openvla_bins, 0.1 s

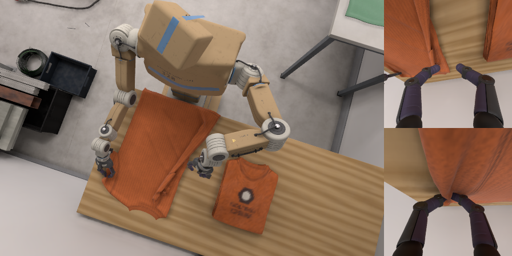R -470 261 1179, -13 75 65, 97 25 -8, 1, tips 0 -6 146, 0 11 146. L 22 201 980, -21 40 89, 84 54 -5, 32, tips 0 25 146, 0 -24 146. Base. Camera 1216, 0 -10 -99

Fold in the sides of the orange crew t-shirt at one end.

130 128 125 128 128 126 0 128 128 128 128 128 128 128 128 128 128 128 128 64 128 128 128 128 128 128 128 128 128
